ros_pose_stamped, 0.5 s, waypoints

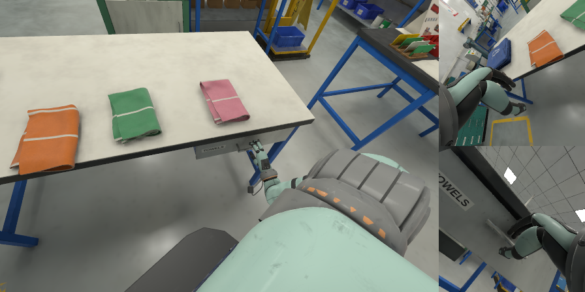R 297 -481 698, 80 -37 -47, 42 -20 88, 31, tips 13 18 105, 17 61 105, 3 61 105. L 431 239 1002, 0 0 -100, -100 0 0, 40, tips 13 -13 104, 18 -65 105, 3 -66 105. Base. Head -43 49. Camera 139 -54 1307, 34 -45 -83, -67 -73 12
right_pose: {position: {x: 0.2968, y: -0.4812, z: 0.6979}, orientation: {x: 0.722, y: 0.461, z: 0.278, w: 0.435}}
right_gripper: {position: 0.0309}
right_thumb: {thumb_x: 0.0128, thumb_y: 0.0176, thumb_z: 0.1048}
right_index: {index_x: 0.0175, index_y: 0.0611, index_z: 0.1052}
right_middle: {middle_x: 0.0033, middle_y: 0.0611, middle_z: 0.1049}
left_pose: {position: {x: 0.4305, y: 0.2390, z: 1.0024}, orientation: {x: 0.706, y: -0.708, z: 0.001, w: 0.001}}
left_gripper: {position: 0.0399}
left_thumb: {thumb_x: 0.0127, thumb_y: -0.0129, thumb_z: 0.1043}
left_index: {index_x: 0.0175, index_y: -0.0652, index_z: 0.1050}
left_middle: {middle_x: 0.0034, middle_y: -0.0657, middle_z: 0.1051}
base: {forward: 0.0000, left: 0.0000, turn_left: 0.000}
head: {pan: -0.751, tilt: 0.851}

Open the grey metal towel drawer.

right_pose: {position: {x: 0.2977, y: -0.4810, z: 0.6971}, orientation: {x: 0.723, y: 0.461, z: 0.276, w: 0.434}}
right_gripper: {position: 0.0206}
right_thumb: {thumb_x: 0.0128, thumb_y: 0.0236, thumb_z: 0.1048}
right_index: {index_x: 0.0175, index_y: 0.0561, index_z: 0.1053}
right_middle: {middle_x: 0.0033, middle_y: 0.0571, middle_z: 0.1049}
left_pose: {position: {x: 0.4302, y: 0.2390, z: 1.0026}, orientation: {x: 0.706, y: -0.708, z: 0.001, w: 0.001}}
left_gripper: {position: 0.0400}
left_thumb: {thumb_x: 0.0131, thumb_y: -0.0125, thumb_z: 0.1047}
left_index: {index_x: 0.0178, index_y: -0.0661, index_z: 0.1056}
left_middle: {middle_x: 0.0035, middle_y: -0.0660, middle_z: 0.1048}
head: {pan: -0.749, tilt: 0.851}
